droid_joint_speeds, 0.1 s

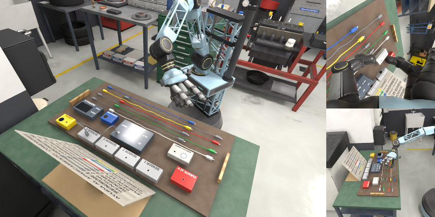R joints 4 23 38 92 32 51 -70, 646 466 164, -2 70 -71, 13 71 69, 24, tips 0 -25 158, 30 125 157, 0 22 160, -30 124 157. Torso joints 241. Base. Camera 1082 889 704, -44 -58 -68, -83 56 5

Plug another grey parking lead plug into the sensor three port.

[-0.34, 0.01, -0.18, -0.03, 0.09, 0.07, 1.26, 0.84, 0.000, 0.000, 0.000, 0.000, 0.000, 0.000, 0.000, 0.000, 0.000, 0.000, 0.000, 0.000, 0.000, 0.000, 0.000, 0.00]
